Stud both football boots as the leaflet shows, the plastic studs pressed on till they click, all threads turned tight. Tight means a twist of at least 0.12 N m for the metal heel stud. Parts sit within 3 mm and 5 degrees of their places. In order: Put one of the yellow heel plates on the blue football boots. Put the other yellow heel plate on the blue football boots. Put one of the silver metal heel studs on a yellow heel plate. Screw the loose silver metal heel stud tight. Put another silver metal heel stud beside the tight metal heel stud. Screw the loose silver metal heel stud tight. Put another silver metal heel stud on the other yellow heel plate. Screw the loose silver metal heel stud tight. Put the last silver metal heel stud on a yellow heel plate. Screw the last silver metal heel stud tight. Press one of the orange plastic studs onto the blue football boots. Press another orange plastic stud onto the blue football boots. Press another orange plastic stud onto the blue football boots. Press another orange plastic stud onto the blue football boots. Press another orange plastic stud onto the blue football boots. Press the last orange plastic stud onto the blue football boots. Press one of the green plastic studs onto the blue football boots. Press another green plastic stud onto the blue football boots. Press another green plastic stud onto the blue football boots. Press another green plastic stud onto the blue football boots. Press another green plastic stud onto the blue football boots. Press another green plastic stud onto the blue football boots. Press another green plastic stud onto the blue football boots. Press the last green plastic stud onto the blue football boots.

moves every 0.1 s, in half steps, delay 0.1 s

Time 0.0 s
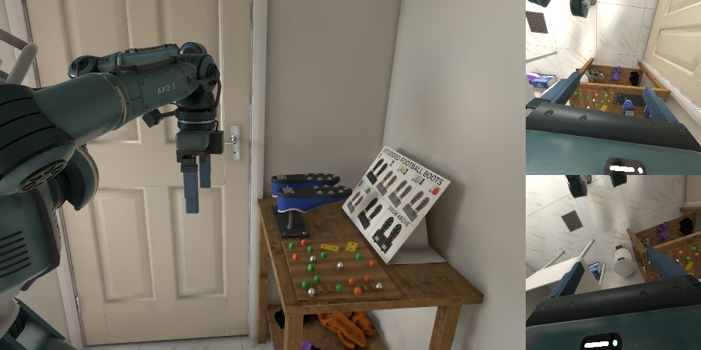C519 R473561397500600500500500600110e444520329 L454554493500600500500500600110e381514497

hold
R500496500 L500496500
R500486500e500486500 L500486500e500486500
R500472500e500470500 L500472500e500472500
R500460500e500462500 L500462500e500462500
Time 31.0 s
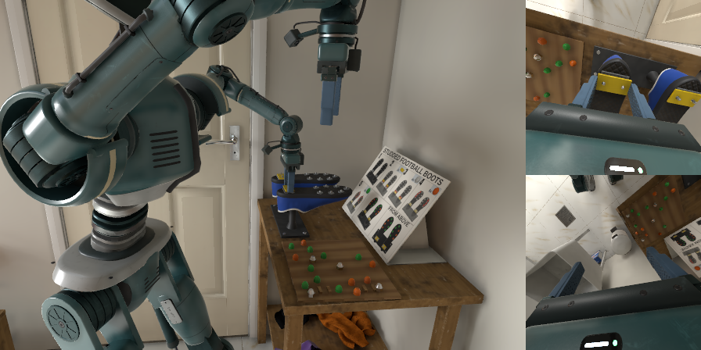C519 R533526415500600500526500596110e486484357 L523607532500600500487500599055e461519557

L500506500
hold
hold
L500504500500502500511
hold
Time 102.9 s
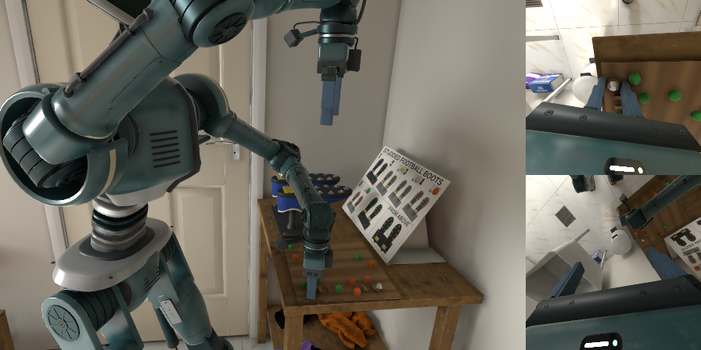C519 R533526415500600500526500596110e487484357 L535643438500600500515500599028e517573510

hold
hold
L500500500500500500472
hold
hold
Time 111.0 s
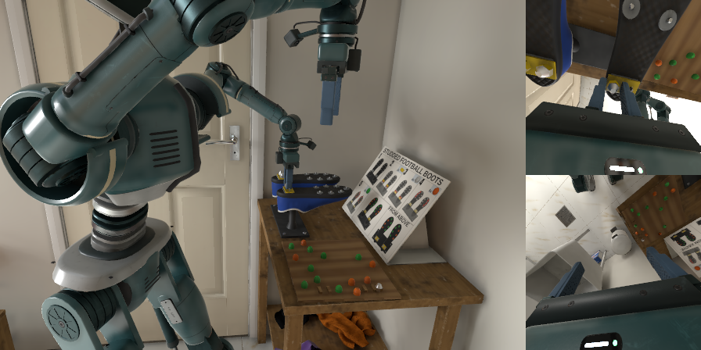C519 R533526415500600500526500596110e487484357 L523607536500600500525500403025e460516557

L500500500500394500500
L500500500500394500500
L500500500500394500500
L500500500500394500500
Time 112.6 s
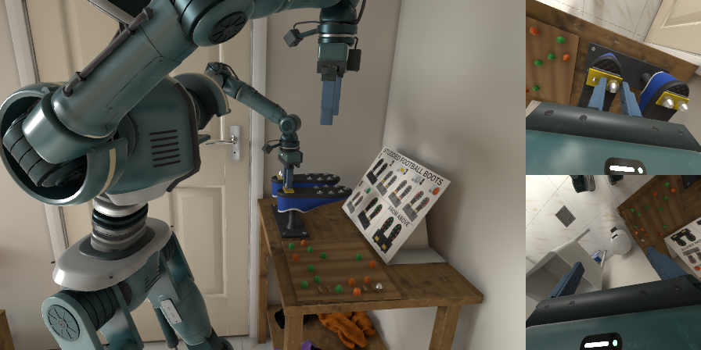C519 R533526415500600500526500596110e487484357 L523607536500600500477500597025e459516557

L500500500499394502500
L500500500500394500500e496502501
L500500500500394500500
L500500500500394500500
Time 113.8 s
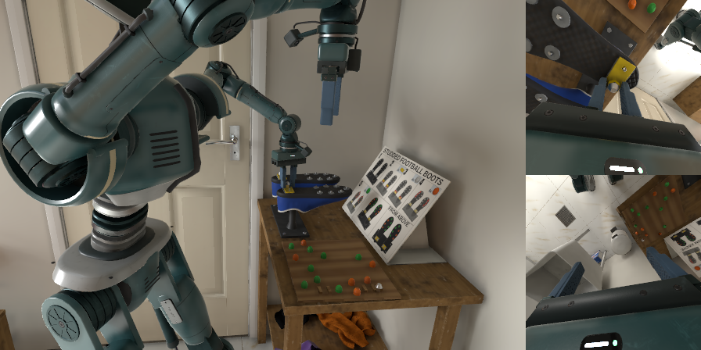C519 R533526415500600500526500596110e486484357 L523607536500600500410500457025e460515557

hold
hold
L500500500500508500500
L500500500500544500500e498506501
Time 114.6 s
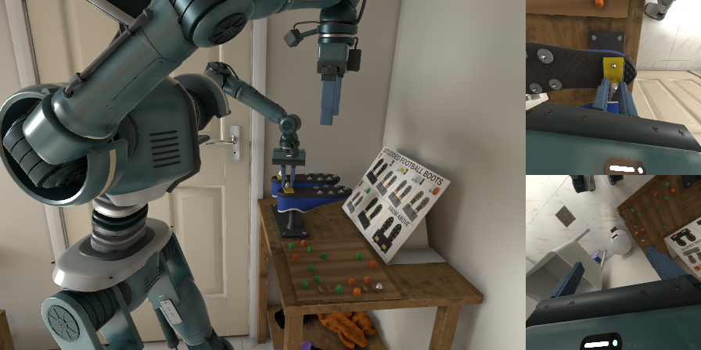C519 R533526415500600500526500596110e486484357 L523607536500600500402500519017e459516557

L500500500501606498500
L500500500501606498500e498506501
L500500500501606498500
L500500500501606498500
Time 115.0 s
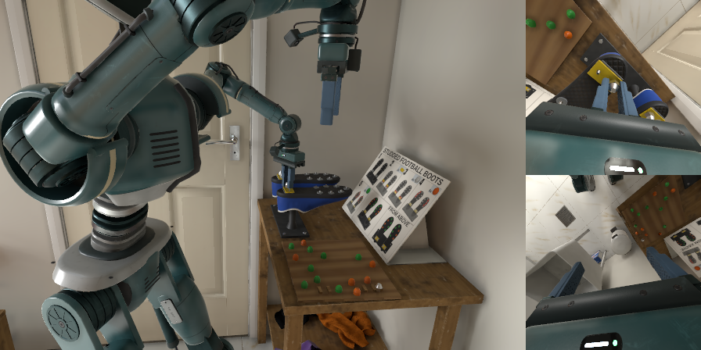C519 R533526415500600500526500596110e486484357 L523607536500600500446500584017e459516557

L500500500501606498500
L500500500501606498500
L500500500501606498500
L500500500501606498500
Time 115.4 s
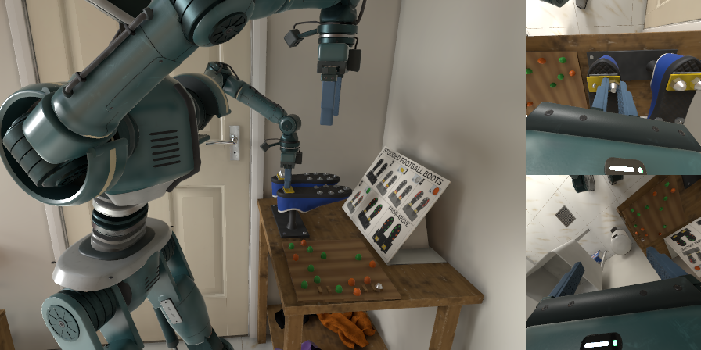C519 R533526415500600500526500596110e487484357 L523607536500600500523500597017e460516557

L500500500501604498500e500506500
L500500500501606498500
L500500500501606498500
L500500500501606498500
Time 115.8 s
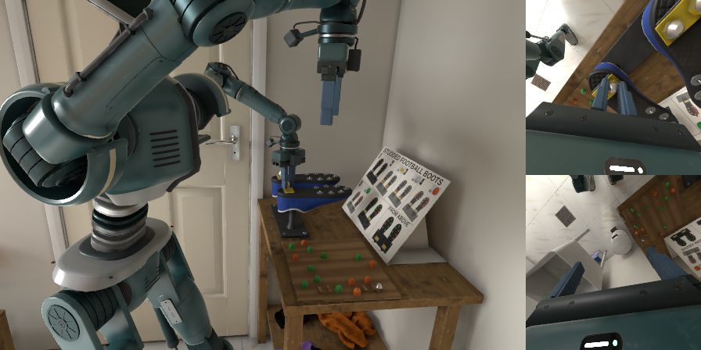C519 R533526415500600500526500596110e487484357 L523607536500600500586500551017e459516557

L500500500502606499500
L500500500501606498500e500504500
L500500500501606498500
L500500500501606498500
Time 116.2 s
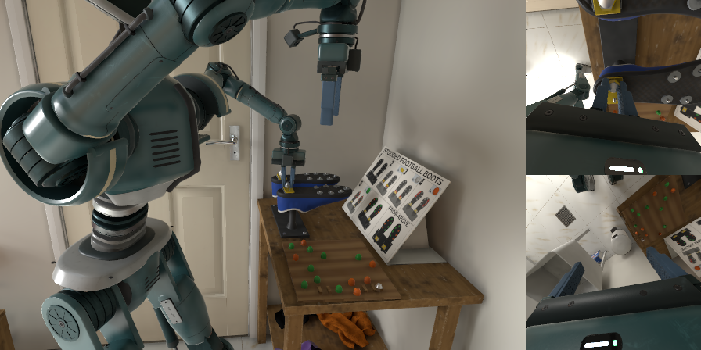C519 R533526415500600500526500596110e487484357 L523607536500600500596500473017e460516557

L500500500501606498500
L500500500501606498500
L500500500501606498500e496504501
L500500500501606498500
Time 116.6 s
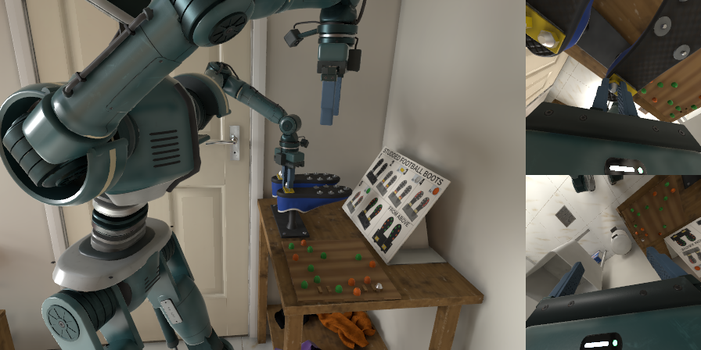C519 R533526415500600500526500596110e487484357 L523607536500600500547500412017e460516557

L500500500501598498500
L500500500501562498500
hold
hold
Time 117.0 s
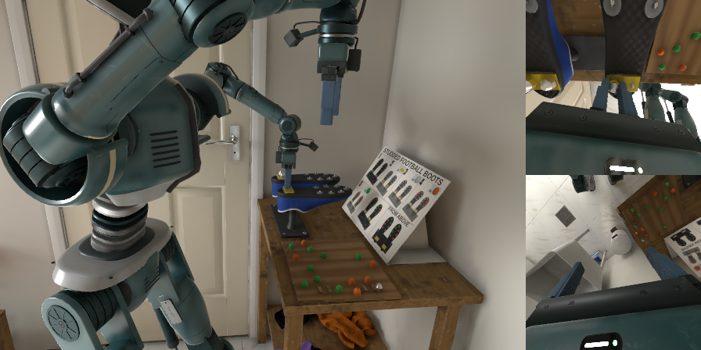C519 R533526415500600500526500596110e486484357 L523607536500600500493500400017e459516557

L500500500500500500500
hold
L500500500500500500510
L500500500500500500508
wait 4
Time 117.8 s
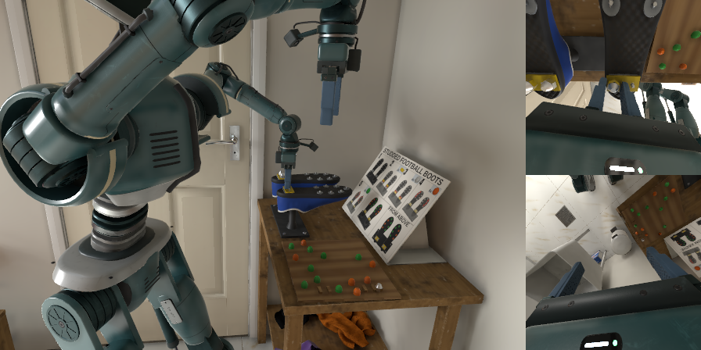C519 R533526415500600500526500596110e486484357 L523607536500600500492500400025e459516557

L500500500500492500500
L500500500500456500500
L500500500500416500500
L500500500500398500500
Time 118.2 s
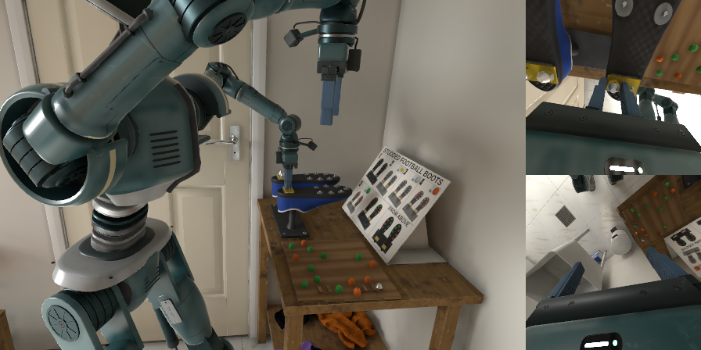C519 R533526415500600500526500596110e486484357 L523607536500600500515500401025e459516557

L500498500498394499500e496504501
L500498500498394499500
L500500500499394502500
L500500500499394502500
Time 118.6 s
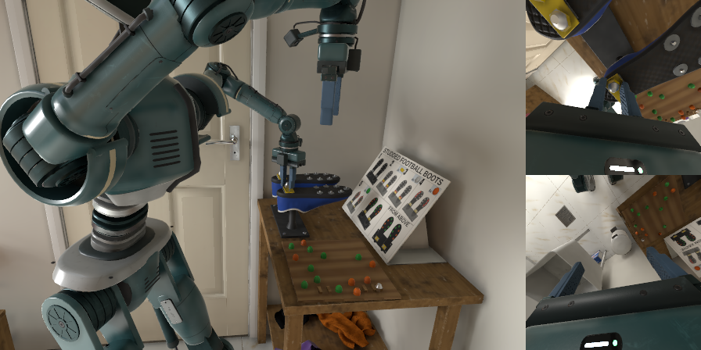C519 R533526415500600500526500596110e486484357 L523607536500600500582500442025e459516557

L500500500500394500500
L500500500500396500500e498504501
L500500500500396500500
L500502500499394502500
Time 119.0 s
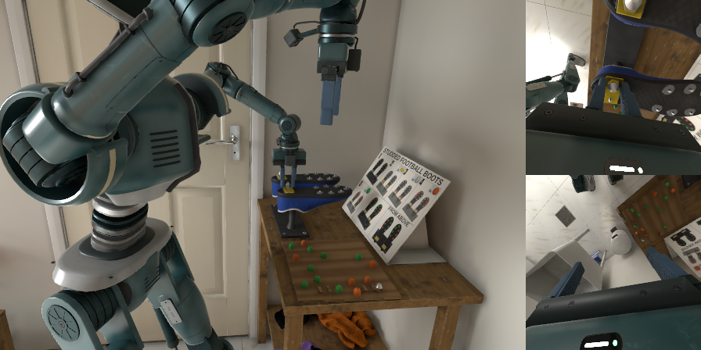C519 R533526415500600500526500596110e487484357 L523606536500600500598500519025e459516557

L500500500498394501500
L500500500500394500500
L500500500500394500500
L501500498500396500500e498504501
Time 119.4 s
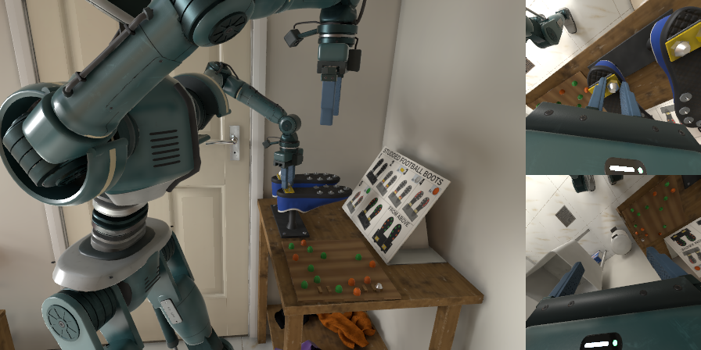C519 R533526415500600500526500596110e487484357 L523607536500600500554500584025e459516557

L502500501500396500500
L500500500498394501500
L500500500498394501500
L500500500500394500500
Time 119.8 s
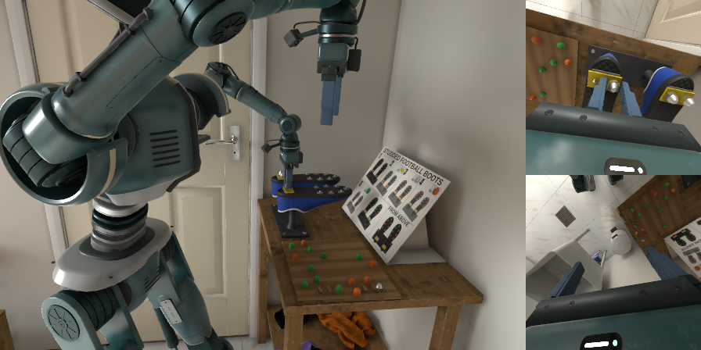C519 R533526415500600500526500596110e487484357 L523607536500600500477500597025e460516557

L500500500500394500500e496500501
L500500500500394500500
L500500500500394500500
L500500500499394502500
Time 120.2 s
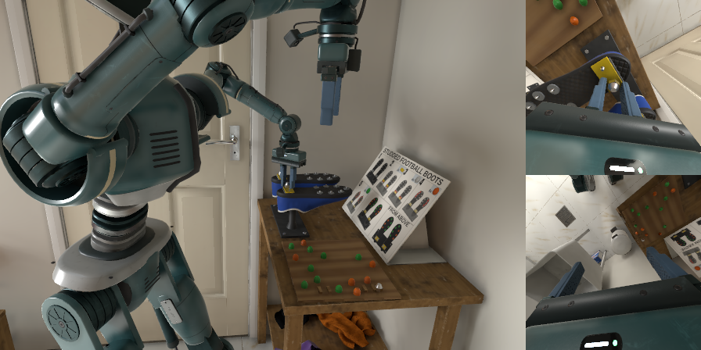C519 R533526415500600500526500596110e487484357 L523607536500600500414500551025e459516557

L500500500498394499500e496502501
L500500500498394499500
L500500500500402500500
L500500500499440502500
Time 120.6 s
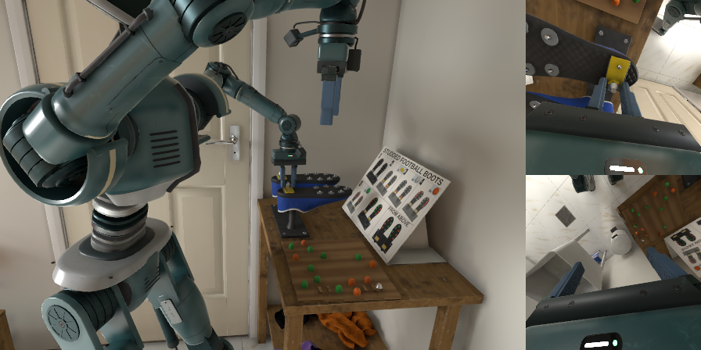C519 R533526415500600500526500596110e487484357 L523607536500600500404500474025e459516557

L500500500500480500500
L500500500
L500500500500500500500
L500500500
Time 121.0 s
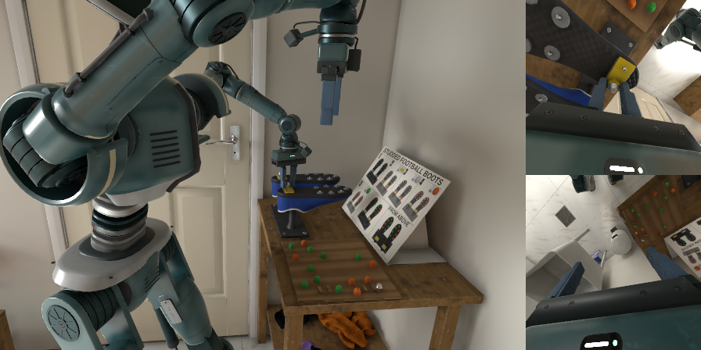C519 R533526415500600500526500596110e486484357 L523607536500600500410500457025e459516557

L500500500500500500475
hold
hold
hold
hold
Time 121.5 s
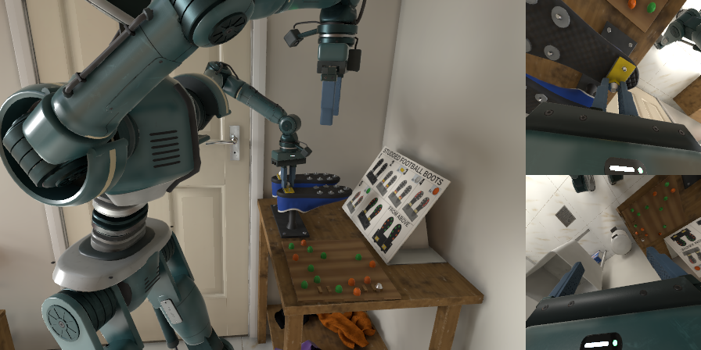C519 R533526415500600500526500596110e486484357 L523607536500600500410500457017e460516557

hold
L500500500500524500500
L500500500500568500500
L500500500500596500500
L500500500501604498500e500504500
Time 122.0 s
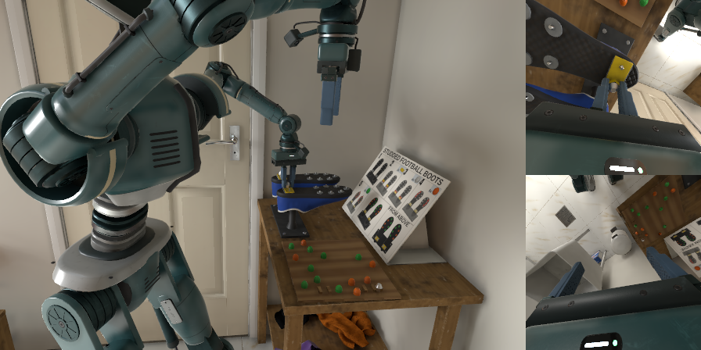C519 R533526415500600500526500596110e487484357 L523607536500600500402500480017e460516557

L500500500501606498500
L500500500501606498500
L500500500501606498500
L500500500501606498500
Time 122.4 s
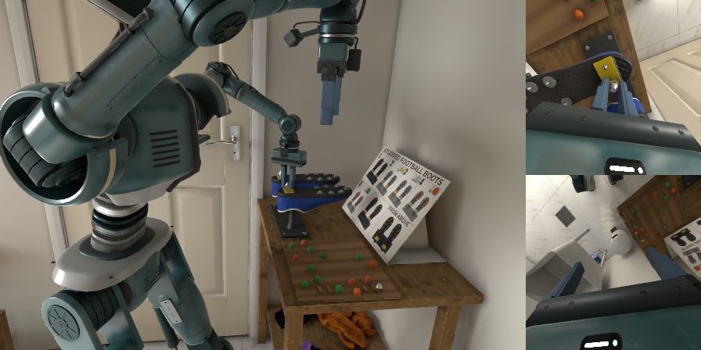C519 R533526415500600500526500596110e487484357 L523607536500600500412500547017e460516557

L500500500501606498500e496504501
L500500500501606498500
L500500500501606498500
L500500500501606498500
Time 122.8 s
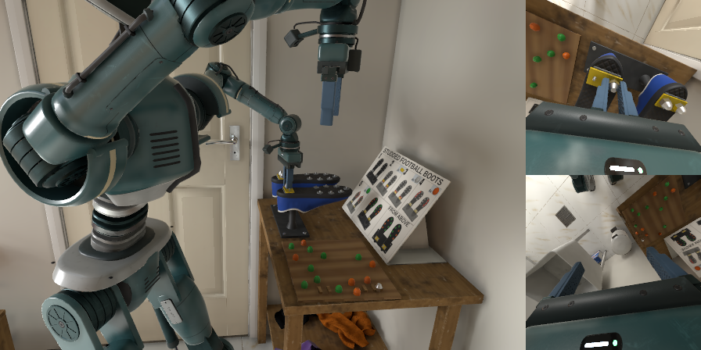C519 R533526415500600500526500596110e487484357 L523607536500600500483500599017e460516557

L500500500500606500500
L500500500500606500500
L500500500501606498500e496502501
L500500500501606498500
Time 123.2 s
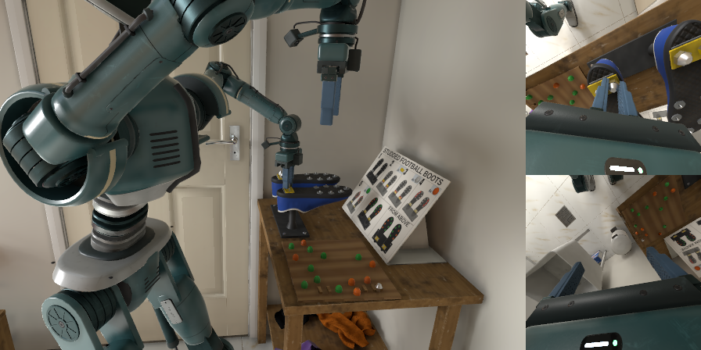C519 R533526415500600500526500596110e486484357 L523607536500600500559500581017e460516557

L500500500501604498500
L500500500501606498500
L500500500501606498500
L500500500501606498500e500504500
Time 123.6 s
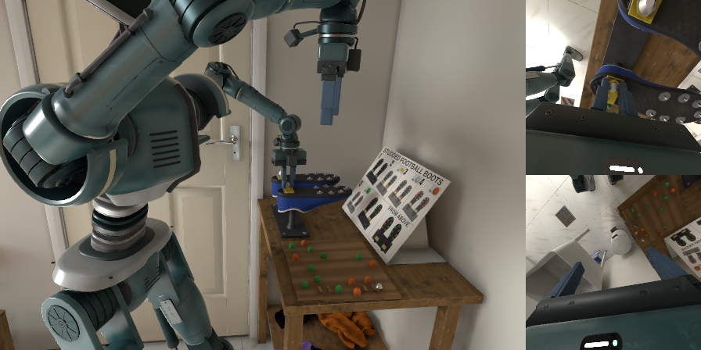C519 R533526415500600500526500596110e486484357 L523607536500600500599500513017e460516557

L500500500501606498500
L500498500501606498500
L500498500501606498500
L500498500501606498500
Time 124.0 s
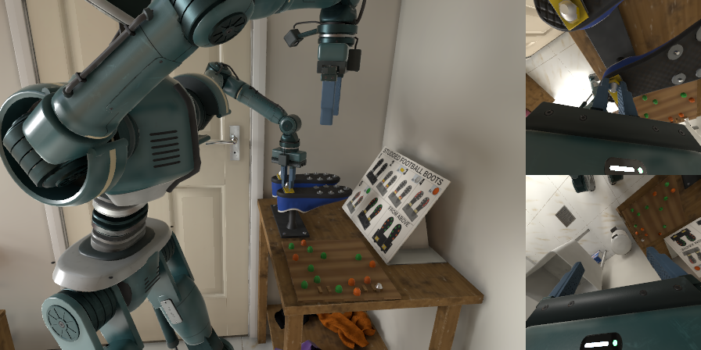C519 R533526415500600500526500596110e486484357 L523607536499600500584500446017e460516557

L500498500501606498500e496502501
L500498500501606498500
L500498500501582498500
L500498500501538498500
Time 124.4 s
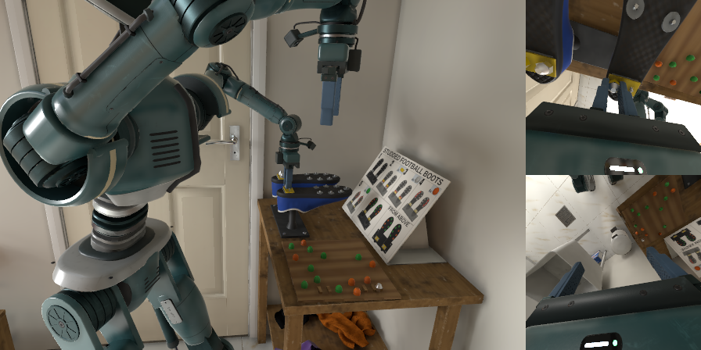C519 R533526415500600500526500596110e486484357 L523607536499600500509500400017e460517557

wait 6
L500496500
hold
hold
L500496500498502499510
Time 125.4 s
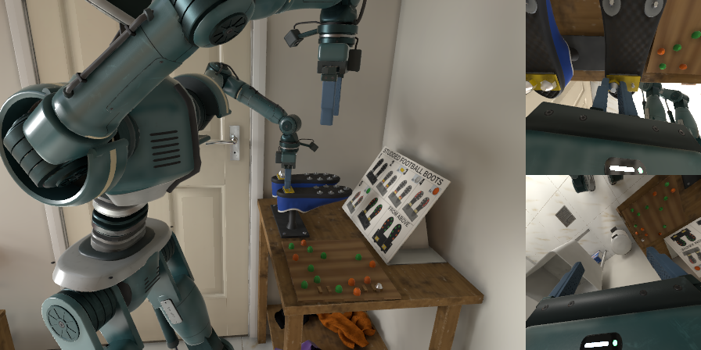C519 R533526415500600500526500596110e486484357 L523607536500600500492500400017e460516557

L500496500498502499508
hold
hold
L500502500500474500500
